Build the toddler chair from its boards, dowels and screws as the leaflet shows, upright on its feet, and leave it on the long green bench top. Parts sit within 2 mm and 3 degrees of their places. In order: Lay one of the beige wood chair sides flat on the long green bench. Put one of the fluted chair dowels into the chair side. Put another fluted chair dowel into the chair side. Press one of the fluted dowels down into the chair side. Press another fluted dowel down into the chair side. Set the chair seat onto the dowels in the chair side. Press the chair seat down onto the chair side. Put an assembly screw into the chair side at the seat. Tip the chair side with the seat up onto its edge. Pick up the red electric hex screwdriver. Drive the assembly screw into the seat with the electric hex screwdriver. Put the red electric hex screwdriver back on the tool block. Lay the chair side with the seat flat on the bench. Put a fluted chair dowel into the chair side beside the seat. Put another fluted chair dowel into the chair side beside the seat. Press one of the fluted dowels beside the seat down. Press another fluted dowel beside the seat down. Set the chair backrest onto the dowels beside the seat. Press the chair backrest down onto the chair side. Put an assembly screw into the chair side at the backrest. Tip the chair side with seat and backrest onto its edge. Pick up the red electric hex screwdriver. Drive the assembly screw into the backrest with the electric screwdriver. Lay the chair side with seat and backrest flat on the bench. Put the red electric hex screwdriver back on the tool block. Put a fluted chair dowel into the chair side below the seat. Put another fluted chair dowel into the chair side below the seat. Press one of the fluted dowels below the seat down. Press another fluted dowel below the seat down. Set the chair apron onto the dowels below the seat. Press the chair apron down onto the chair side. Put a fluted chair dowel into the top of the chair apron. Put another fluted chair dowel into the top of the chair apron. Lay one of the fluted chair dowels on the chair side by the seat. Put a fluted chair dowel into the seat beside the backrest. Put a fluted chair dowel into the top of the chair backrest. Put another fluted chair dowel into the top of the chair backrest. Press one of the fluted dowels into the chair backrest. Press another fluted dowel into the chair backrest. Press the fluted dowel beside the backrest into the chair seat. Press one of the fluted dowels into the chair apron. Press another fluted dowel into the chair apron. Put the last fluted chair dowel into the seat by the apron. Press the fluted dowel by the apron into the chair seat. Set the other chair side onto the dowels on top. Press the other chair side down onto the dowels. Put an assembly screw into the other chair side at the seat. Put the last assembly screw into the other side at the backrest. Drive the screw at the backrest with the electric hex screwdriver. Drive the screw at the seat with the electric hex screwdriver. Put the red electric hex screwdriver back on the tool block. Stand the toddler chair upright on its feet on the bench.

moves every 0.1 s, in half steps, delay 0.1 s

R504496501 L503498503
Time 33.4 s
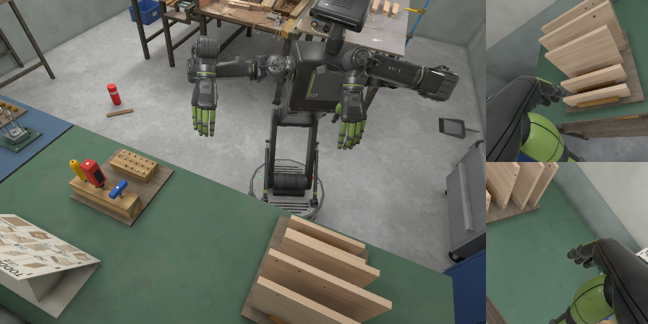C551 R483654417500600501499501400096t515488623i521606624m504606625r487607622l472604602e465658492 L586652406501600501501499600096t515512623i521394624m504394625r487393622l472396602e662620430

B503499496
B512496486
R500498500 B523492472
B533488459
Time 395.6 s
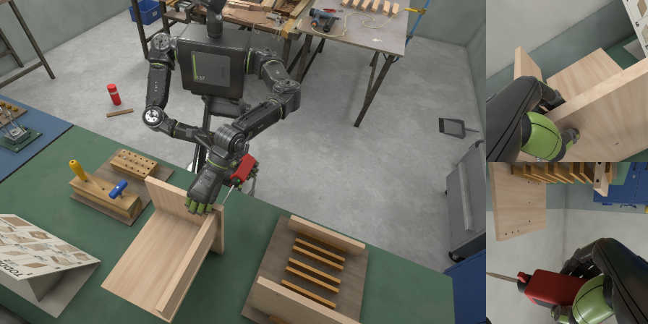C551 R508686387502436423578548461036t513518625i521568625m504569625r488569622l472569609e421695460 L475676351480598500540508591011t517464622i520439625m505439626r488438622l473438610e544637430

R490494487
hold
Rt507539487r500495499
R490496487
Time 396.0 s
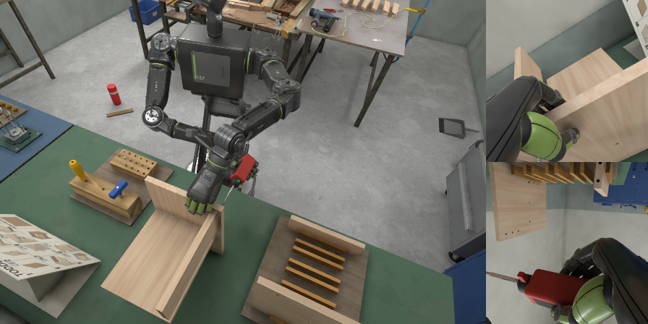C551 R508686387502436423578548461036t513518625i521568625m504569625r488569622l471569609e421695460 L475676351480598500540508591011t517464622i520438625m505438626r488438622l473438610e544637430

hold
hold
R490494487
Rt508540486l500496500
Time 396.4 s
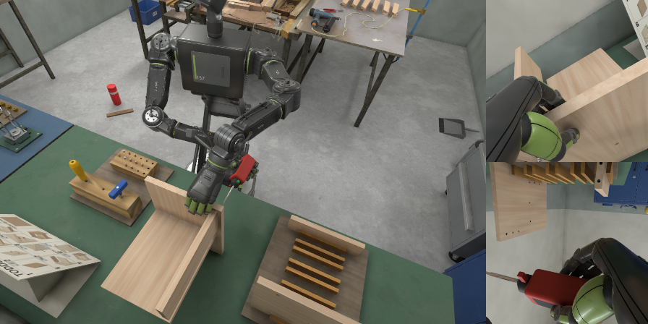C551 R508686386502436423578549461036t513518625i521568625m504569625r487569622l472569609e421695460 L475676351480598500540508591011t517464622i520438625m505438626r488438622l473438610e544637430

hold
R490496487
R488496487
hold
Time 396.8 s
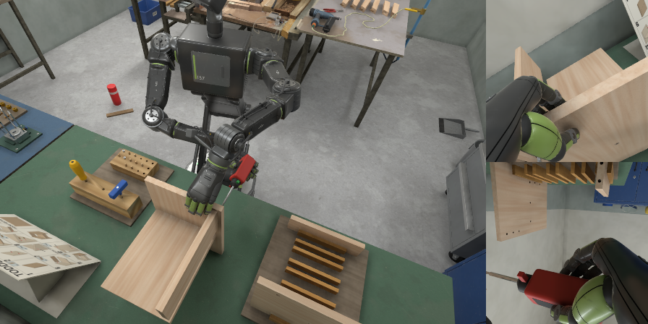C551 R508686386502436424578549461036t513518625i521568625m504569625r487569622l471568610e421695460 L475676351480598500540508591011t517464622i520438625m505438626r488438622l473438610e544637430

Rt509540486l501495499
R490494487
hold
R488496487
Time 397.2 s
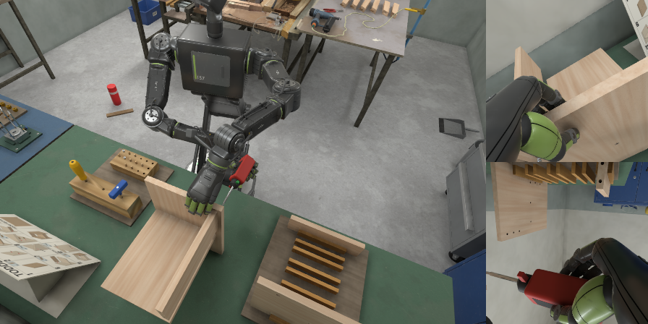C551 R508686386502436424578549461036t513517625i521568625m504569625r487569622l472568609e421695460 L475676351480598500540508591011t517464622i520438625m505438626r488438622l473438610e544637430

R488496487
hold
R491494486
Rt510540487i499482495m500491498l500497500
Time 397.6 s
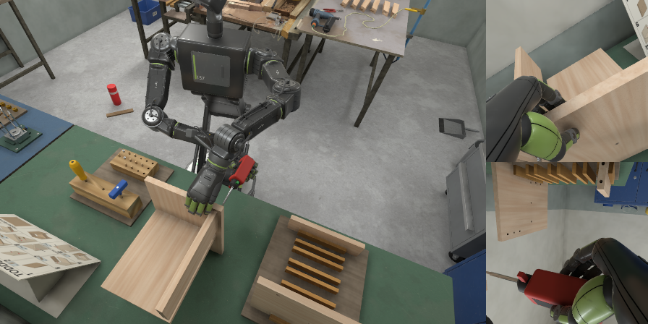C551 R507686385502436424578549461036t513517625i521568625m504569625r487569621l472568609e421695460 L474676351480598500540508591011t517464622i520438625m505438626r488438622l473438610e544637430

R488496487
R488496487
hold
hold
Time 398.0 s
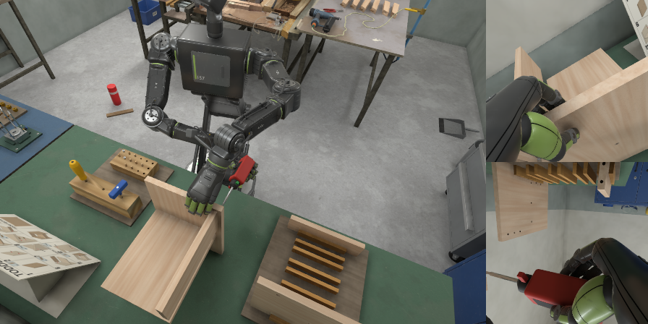C551 R507686385502436424578549461036t513517625i521568625m504569625r487569621l471568609e421694460 L474676351480598500540508591011t517464622i520438625m505438626r488438622l473438610e544637430

R488494487
Rt511541486l500496499
hold
R490496487
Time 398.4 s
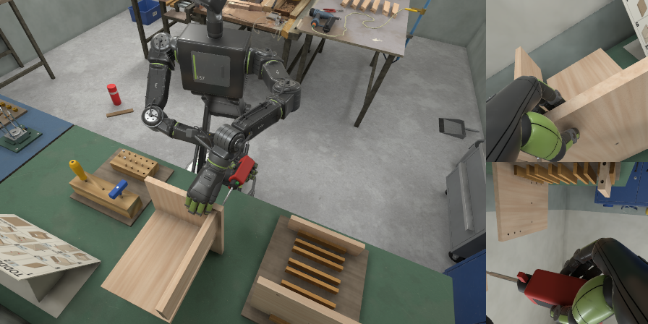C551 R507686385502436423578549461036t513517625i521568625m504569625r487569621l471568609e420694460 L475676351480598500540508591011t517464622i520438625m505438626r488438622l473438610e544637430

hold
R490496487
hold
R490494487
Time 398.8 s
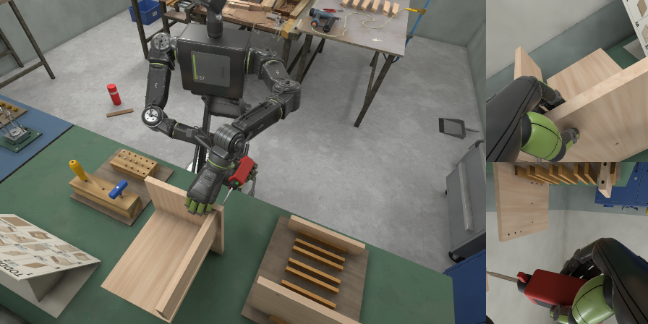C551 R507686384502436423578549461036t514517625i521567625m504568625r487569621l471568609e421694460 L475676351480598500540508591011t517464622i520438625m505438626r488438622l473438610e544637430

R490494487
Rt512541486
R490496487
hold
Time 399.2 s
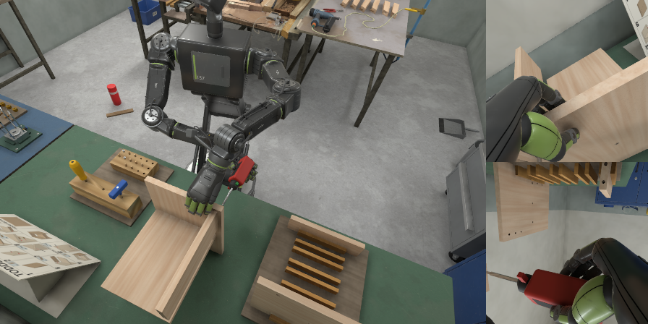C551 R507686384502436423578549461036t514517625i521567625m504568625r487569621l471568609e421694460 L475676351480598500540508591011t517464622i520438625m505438626r488438622l473438610e544637430

R490494487
R490494487e498492495
hold
hold
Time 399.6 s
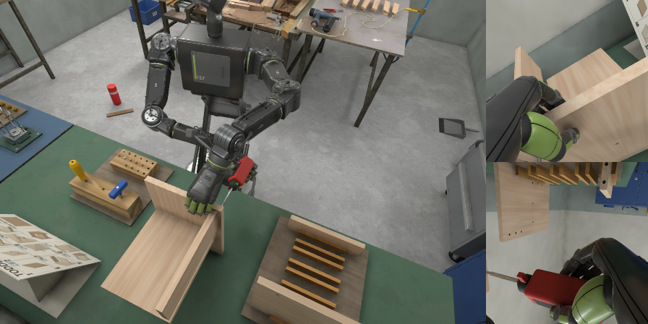C551 R507686384502436423578549461036t514517625i521567625m504568625r487569621l471568609e420694459 L475676351480598500540508591011t517464622i520438625m505438626r488438622l473438610e544637430

R490496487
Rt513541486i499483495m500492498r500496499
hold
R490494487
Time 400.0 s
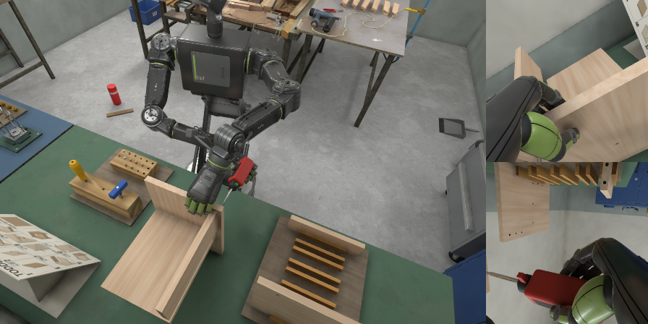C551 R507686384502436423577550461036t514517625i521567625m504568625r487569621l471568609e420693459 L475676351480598500540508591011t517464622i520438625m505438626r488438622l473438610e544637430

hold
hold
hold
hold
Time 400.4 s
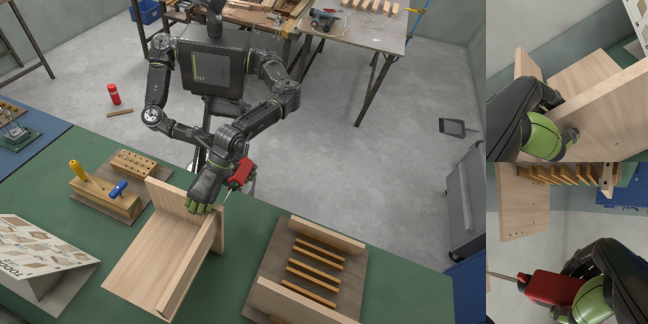C551 R507686383502436423577550461036t514517625i520567625m503568625r487569621l471568609e420693459 L475676351480598500540508591011t517464622i520438625m505438626r488438622l473438610e544637430

Rt514542485
hold
hold
hold
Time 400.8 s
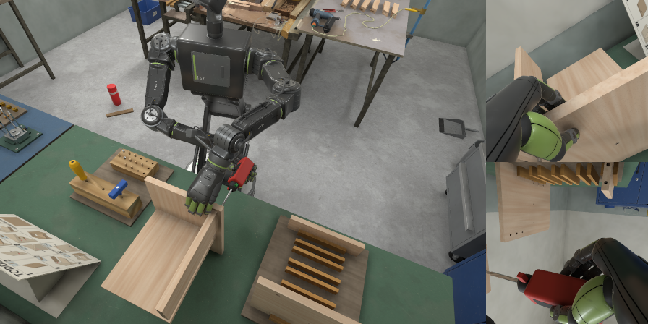C551 R506686383502436423577550460036t514517625i520567625m503568625r487569621l471568609e420693459 L475676351480598500540508591011t517464622i520438625m505438626r488438622l473438610e544637430

hold
hold
hold
hold
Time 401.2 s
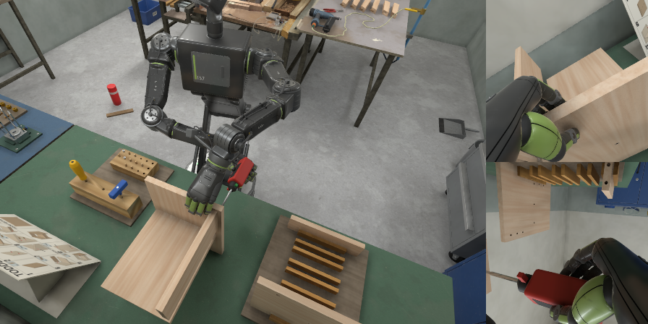C551 R506686383502436423577550460036t514517625i520567625m503568625r487569621l471568609e420693459 L475676351480598500540508591011t517464622i520438625m505438626r488438622l473438610e544637430

hold
hold
hold
hold
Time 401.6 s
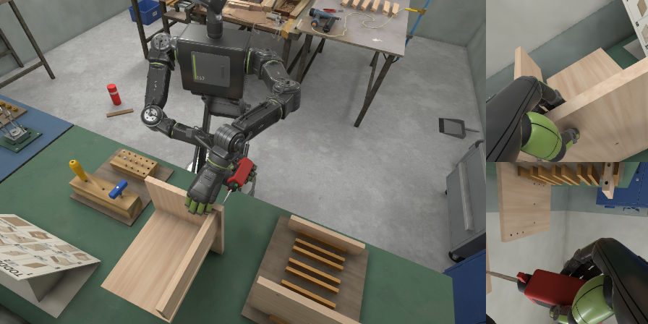C551 R506686383502436423577550460036t514517625i520567625m503568625r487569621l471568609e420693459 L475676351480598500540508591011t517464622i520438625m505438626r488438622l473438610e544637430

Rt515542485
hold
hold
hold
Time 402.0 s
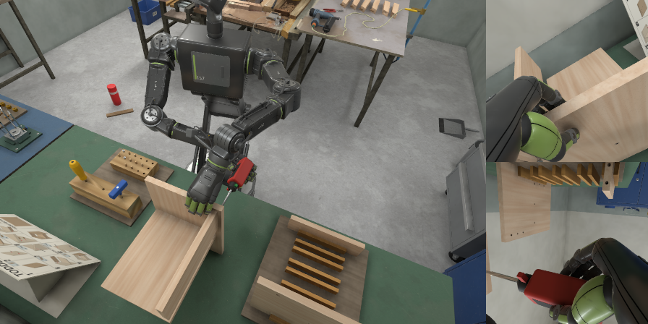C551 R506686383502436423577550460036t514517625i520567625m504568625r487569621l472568609e420693459 L475676351480598500540508591011t517464622i520438625m505438626r488438622l473438610e544637430

hold
hold
hold
hold
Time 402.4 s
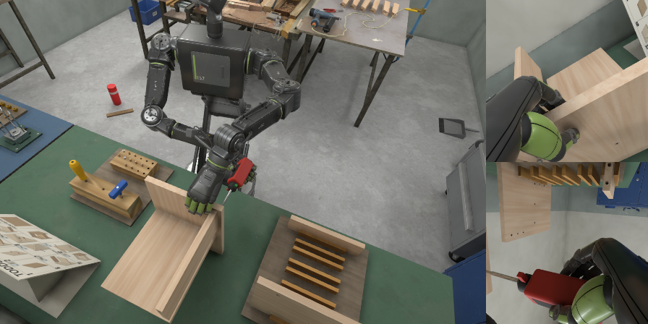C551 R506686383502436423577550460036t514517625i520567625m504568625r487569621l472567609e420693459 L475676351480598500540508591011t517464622i520438625m505438626r488438622l473438610e544637430

hold
hold
hold
hold
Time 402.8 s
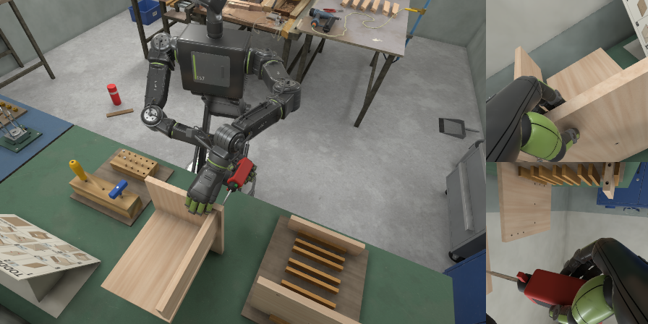C551 R506686383502436423577550460036t515517625i520567625m504568625r487569621l472567609e420693459 L475676351480598500540508591011t517464622i520438625m505438626r488438622l473438610e544637430

hold
hold
R493496491t515548480i500480493m501491497l499497500
Rt515556472i500475490m501488496r500495499l499496500
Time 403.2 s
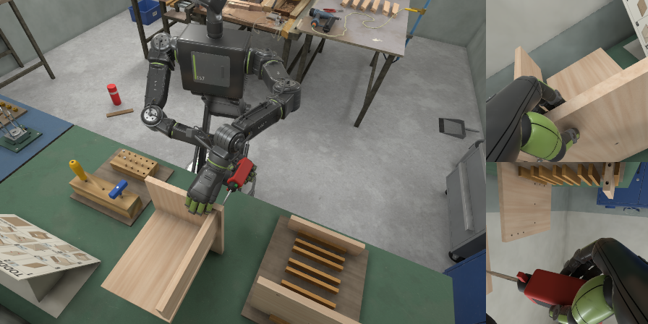C551 R506686383502436423577550460036t515517625i520567625m504568625r487569621l472567609e420693459 L475676351480598500540508591011t517464622i520438625m505438626r488438622l473438610e544637430

R491494490t515557471i499474490m500487496
Rr500494499l499495499
R492496488t514557470
hold
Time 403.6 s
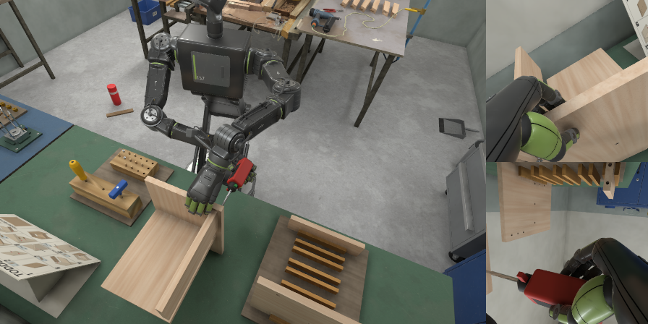C551 R506686382502436424577550460036t515517625i520567625m503568625r487569621l471567609e420693459 L475676351480598500540508591011t517464622i520438625m505438626r488438622l473438610e544637430

hold
hold
R492494488
hold
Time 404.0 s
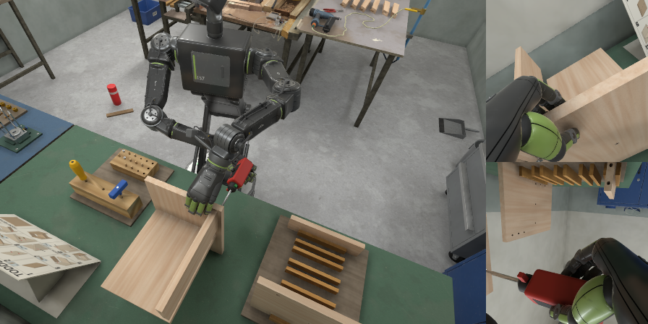C551 R506686382502436424577550460036t514517625i519567624m503568625r487568621l470567609e420693459 L475676351480598500540508591011t517464622i520438625m505438626r488438622l473438610e544637430

hold
hold
hold
R492496488
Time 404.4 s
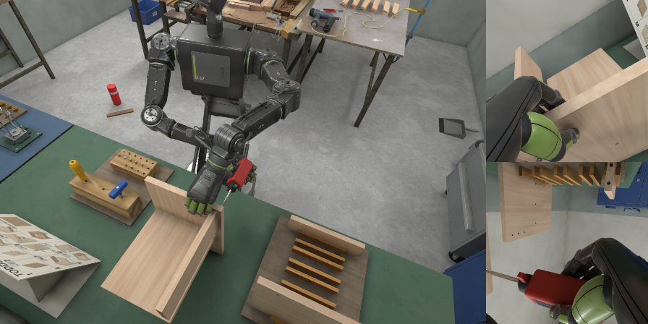C551 R506686382502436424577550460036t514517625i519567624m503568625r487568621l470567609e420693459 L475676351480598500540508591011t517464622i520438625m505438626r488438622l473438610e544637430

hold
hold
R490494487i501475491m501488497l501495500
hold
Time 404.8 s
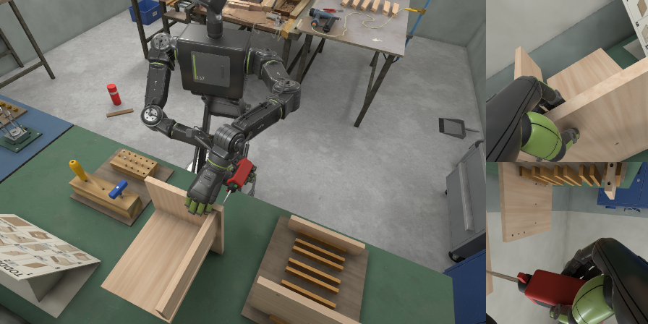C551 R506686382502436424577550460036t514517625i519567624m503568625r487568621l470567609e420693459 L475676351480598500540508591011t517464622i520438625m505438626r488438622l473438610e544637430

hold
hold
R490494487
hold
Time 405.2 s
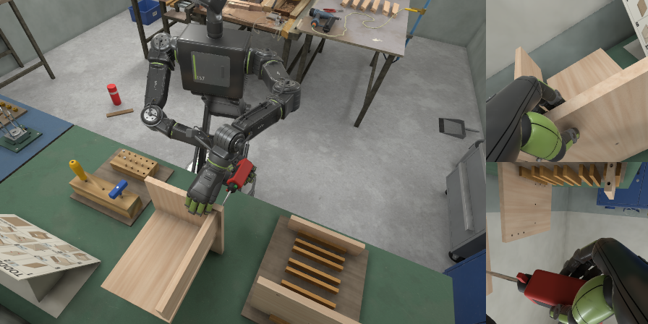C551 R506686382503436424577550460036t514517625i521566625m504568625r487569621l471567609e420693459 L475676351480598500540508591011t517464622i520438625m505438626r488438622l473438610e544637430

R490494487
R488494487
hold
hold
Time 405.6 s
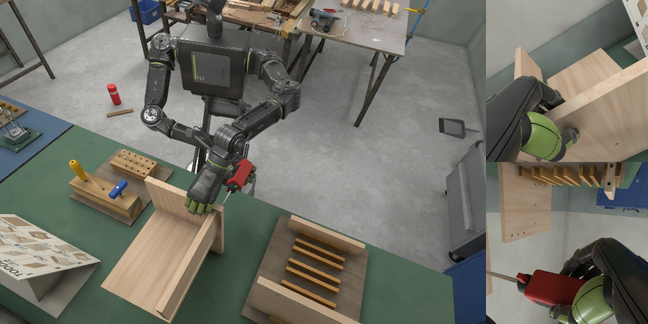C551 R506686381503436423577550461036t514517625i521566625m504568625r487569622l471568609e420693459 L475676351480598500540508591011t517464622i520438625m505438626r488438622l473438610e544637430

hold
R490494487
hold
R488494487
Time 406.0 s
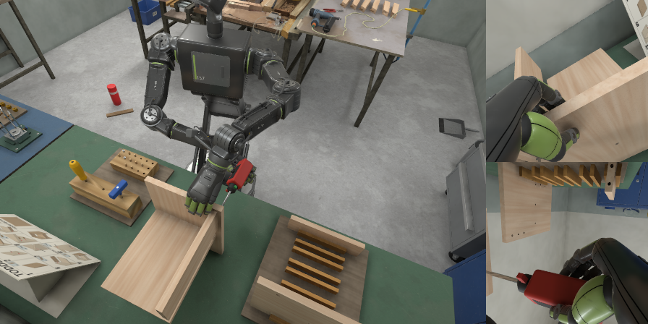C551 R506686381503436423577550461036t514517625i521566625m504568625r487569622l471568609e420692459 L475676351480598500540508591011t517464622i520438625m505438626r488438622l473438610e544637430

R488494487
hold
R488494487
hold
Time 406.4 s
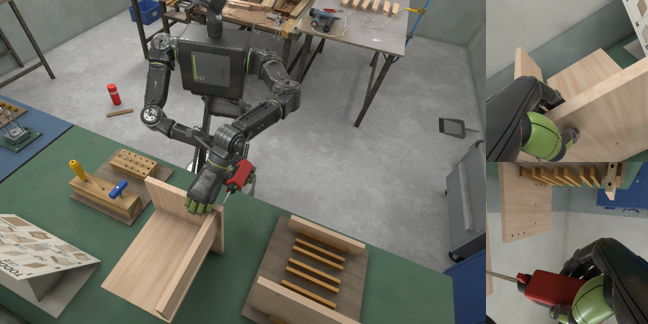C551 R506686381503436423577551461036t514517625i521566625m504568625r487569622l471568609e420692459 L475676351480598500540508591011t517464622i520438625m505438626r488438622l473438610e544637430

R488494487t517557470i499476491m500489497l501494499
hold
R489494485
hold
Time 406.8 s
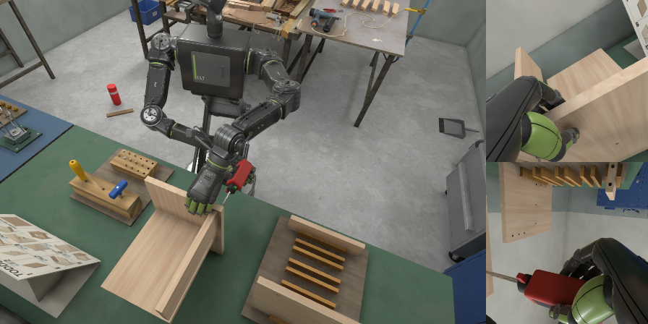C551 R505686381503436423577551461036t514516625i521566625m504568625r487569622l472568609e420692459 L475676351480598500540508591011t517464622i520438625m505438626r488438622l473438610e544637430

hold
hold
hold
R488494487
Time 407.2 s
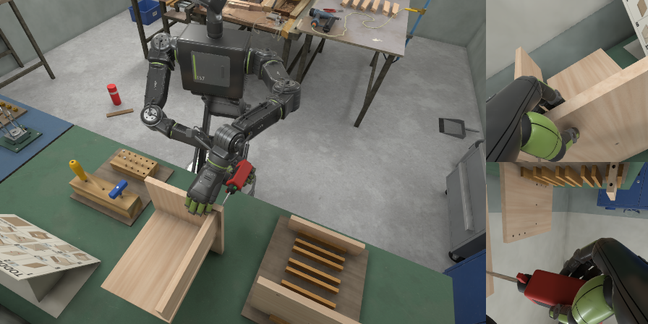C551 R505686380503436424577551460036t514516625i521566625m504568625r487569622l472568609e420692459 L474676351480598500540508591011t517464622i520438625m505438626r488438622l473437610e544637430

hold
hold
hold
R488494487
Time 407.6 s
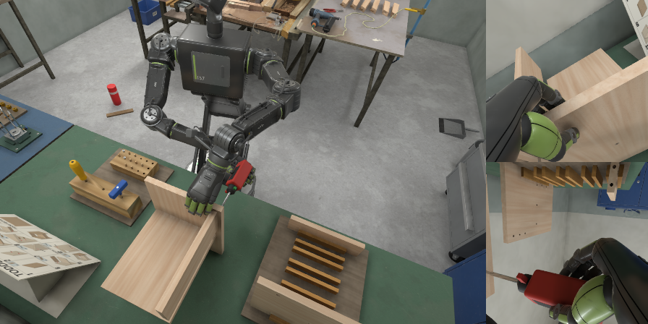C551 R505686380503436423576551460036t514516625i521566624m504568625r487569622l472568609e420692459 L475676351480598500540508591011t517464622i520438625m505438626r488438622l473437610e544637430

hold
R488492487
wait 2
Rt508557473i499475490m501485495r501493498l501495499
hold
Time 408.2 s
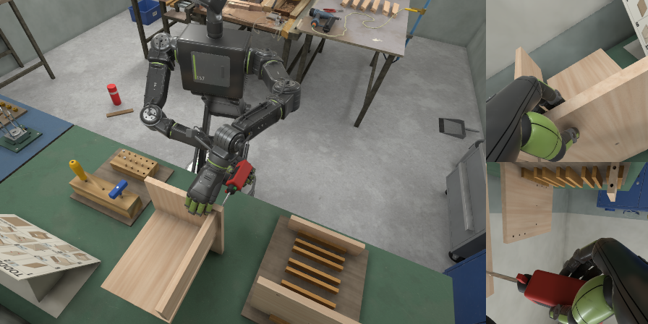C551 R505686380504436423576551461036t514516625i521566624m504568625r487569622l472568609e420692458 L474676351480598500540508591011t517463622i520438625m505438626r488437622l473437610e544637430

hold
Rl500495500
hold
hold
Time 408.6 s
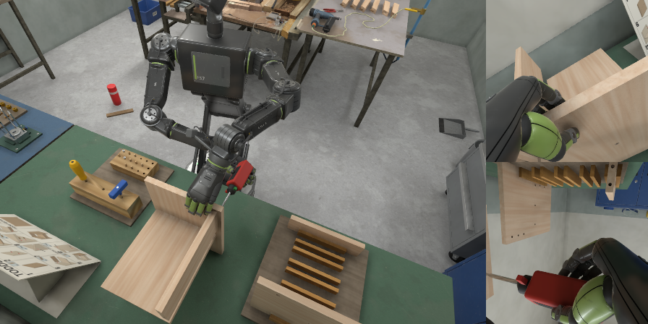C551 R505686380504436423577551462036t511516625i522565624m504568625r488570621l472569609e420692458 L475676351480598500540508591011t517463622i520438625m505438626r488437622l473437610e544637430

R488494491
R491492496t512557472r500493498
R492492499
R494492500
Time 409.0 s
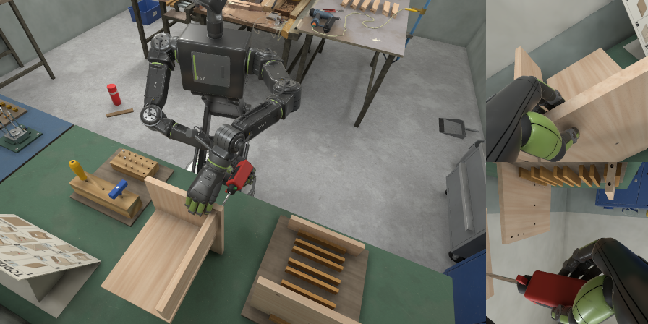C551 R505686380503436423578550462036t512516625i523565624m504568625r488570621l472569610e420692459 L475676351480598500540508591011t517464622i520438625m505438626r488438622l473437610e544637430

R494494500
hold
hold
R498494506t512555475i497476491m500486495r500494499
R501494513t511548481i497480493m500488496r500495499
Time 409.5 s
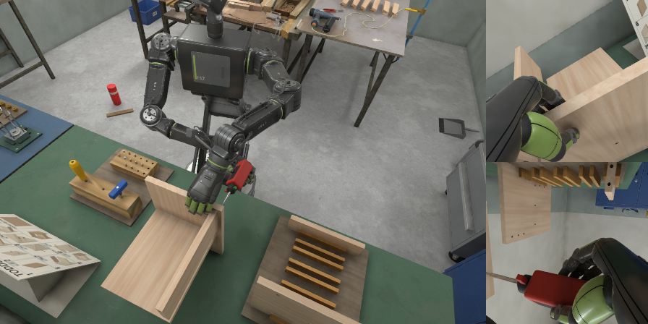C551 R505686381503436423577551462036t512516625i523566624m504568625r487570621l472569610e419692459 L475676351480598500540508591011t517464622i520438625m505438626r488438622l473438610e544637430

R506494517t510541486i499484495m500490497r500496499
R510494523t510535490i500487497m500492498r500497500l499496499
R513494527t509532491i499489497m500493498r500498500
R517496528t507529493m499494499l499497500
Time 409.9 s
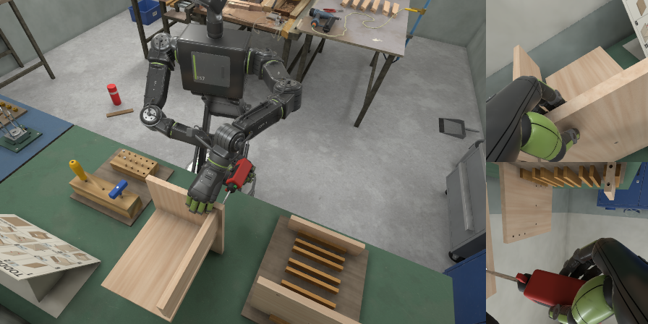C551 R505686382502437423577551461037t515516625i521566625m504568625r487569621l473568609e419693459 L475676352481598501540507591011t517465622i520439625m505439626r488438622l473438610e545637430

R516496526t505527493i499490497l499498500
Rt500526494i499491498m500494499l500497500 L507546499506496496500
Rt500525495
Rt500524495i499491498
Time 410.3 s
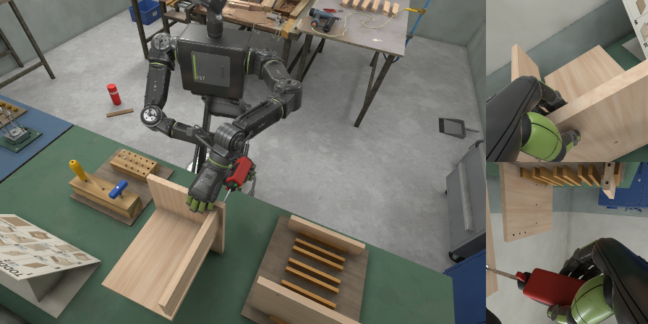C551 R505685384501437423576550460038t516516625i522568625m504569625r487570622l473568609e420693459 L475676352481598502540506591011t517467623i520441625m505441625r488440621l473441609e545637430

Rt501523495l499497500
hold
R500494506t499521496i500488497 L512544507504496495500
R494474530500500496500t498520496l501498499 L521538528494496500500
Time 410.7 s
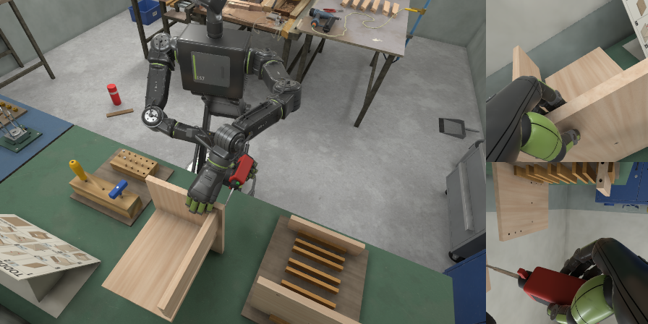C551 R507686386501436423578548460037t518517625i521570625m504570626r487569622l472567610e421695460 L475676351480598501540507591011t517466622i520440625m505440625r488440622l473440609e544637430

R486452557502502494500t497520496e472492500 L533532552483496504500
R469438565506504491500 L542534573475496507500
R447434556512508486500l501500500 L546542583472498510500
R425438537519510480500 L548550590471498512500
